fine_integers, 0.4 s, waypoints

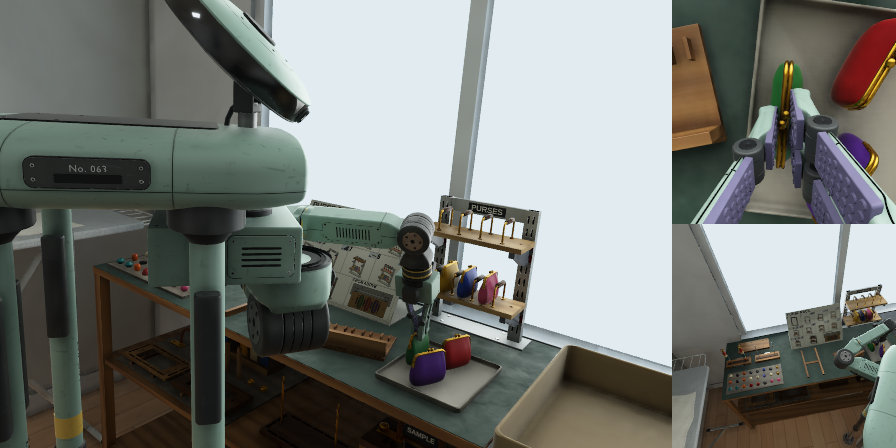R 569 234 872, 21 20 -96, 70 -71 1, 8. Base. Camera 95 -761 1354, 25 94 -23, 97 -24 6
56882,23382,87170,-27803,-11450,-4152,838,0,0,0

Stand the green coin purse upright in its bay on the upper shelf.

54716,27952,101859,-27752,-11404,-4112,702,-13,10,1
